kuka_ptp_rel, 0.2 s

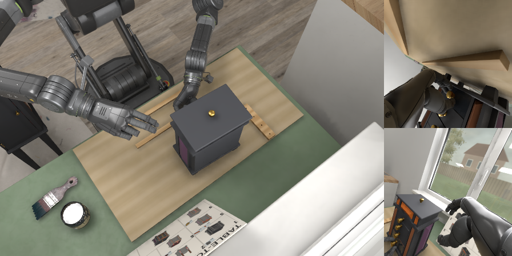R joints 97 58 -85 94 94 -26 16, 619 -190 1088, 35 50 -79, 79 29 53, 60, tips 15 9 125, 24 84 125, 7 84 126, -10 40 66, -22 39 59. L joints 41 23 -53 90 41 -26 -118, 608 -11 848, 96 -27 2, 21 79 57, 19, tips 15 -30 125, 24 -64 126, 7 -64 125, -10 -40 65, -21 -39 59. Torso joints 255. Base. Camera 1002 -327 1887, -34 26 -90, 59 80 1

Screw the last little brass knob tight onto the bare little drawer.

R: GRIP(60.3)
L: GRIP(0.0)
L: SET_thumb({thumb_x -0.2, thumb_y -4.8, thumb_z 0.2})
L: SET_index({index_x 0.0, index_y 5.7, index_z -0.1})
L: SET_middle({middle_x 0.5, middle_y 5.0, middle_z 0.0})
